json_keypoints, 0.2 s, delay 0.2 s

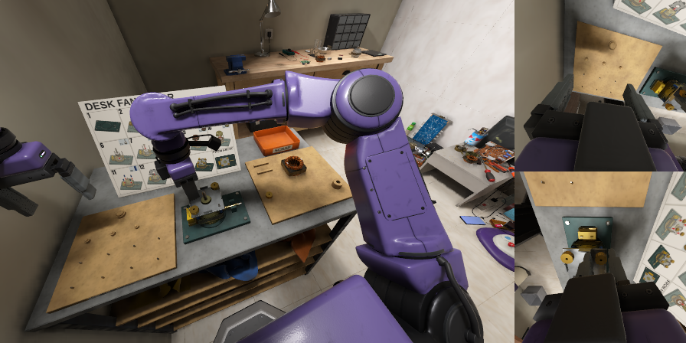R 456 21 112, 0 0 -100, 99 14 0, 30. L 478 269 178, 0 0 -100, 0 -100 0, 94. Base. Head -23 46. Camera 124 -32 477, 64 -27 -72, -39 -92 0
{"right": {"points": [456.7, 20.7, 231.6, 431.3, 17.4, 111.7, 481.3, 24.4, 111.5]}, "left": {"points": [478.4, 269.1, 297.7, 478.4, 212.1, 177.7, 478.4, 326.1, 177.7]}, "base": [0.0, 0.0, 0.000], "head": [-0.401, 0.801]}

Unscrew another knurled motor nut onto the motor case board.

{"right": {"points": [456.3, 20.9, 232.8, 441.6, 41.7, 112.8, 470.8, 0.6, 112.7]}, "left": {"points": [478.2, 269.3, 297.6, 478.2, 212.2, 177.6, 478.2, 326.2, 177.5]}, "base": [-0.2, 0.1, 0.000]}
